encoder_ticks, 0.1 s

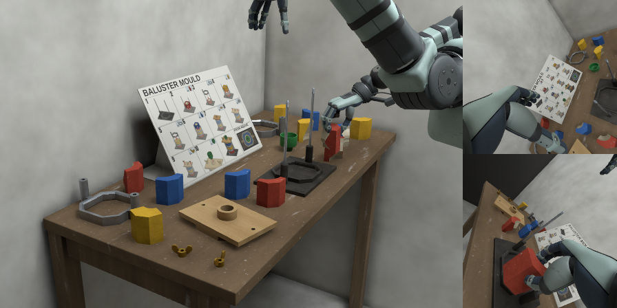R joints 106 30 56 112 10 6 -81, 461 34 148, 10 25 -96, 36 90 26, 24, tips 13 19 104, 19 56 105, 5 56 105, -8 36 47. L joints 167 46 50 105 75 -24 -38, 455 277 448, 0 0 -100, -100 0 0, 81, tips 13 10 103, 18 -89 104, 3 -89 105, -11 -90 102. Torso joints 751. Base. Camera -493 1042 598, 77 -53 -36, -56 -83 0
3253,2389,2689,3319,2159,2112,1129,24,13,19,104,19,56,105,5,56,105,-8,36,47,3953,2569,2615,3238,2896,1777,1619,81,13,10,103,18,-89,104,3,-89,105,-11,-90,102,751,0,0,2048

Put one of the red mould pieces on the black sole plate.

3216,2311,2695,3200,2147,2068,1133,9,15,42,97,18,45,102,4,45,101,-8,35,48,3955,2569,2616,3239,2897,1776,1620,81,13,10,103,18,-89,104,3,-89,105,-11,-90,102,750,0,0,2048
